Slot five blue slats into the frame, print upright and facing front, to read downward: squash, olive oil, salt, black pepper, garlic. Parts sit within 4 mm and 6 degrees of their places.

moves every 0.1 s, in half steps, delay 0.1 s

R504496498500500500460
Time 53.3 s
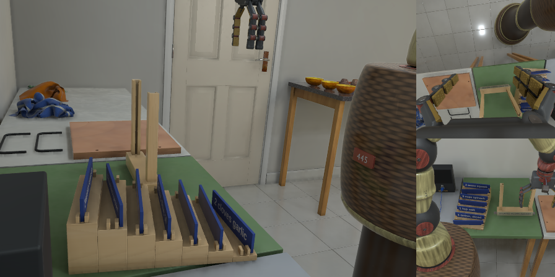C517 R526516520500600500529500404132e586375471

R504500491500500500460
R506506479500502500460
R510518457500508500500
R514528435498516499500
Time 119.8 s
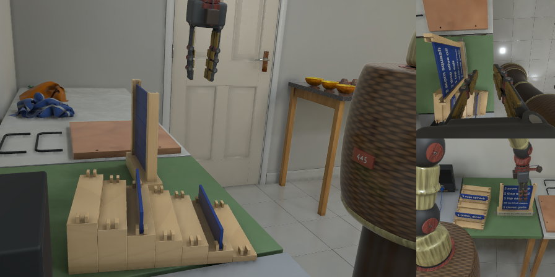C517 R496532497495599511593501537040e565385463

done
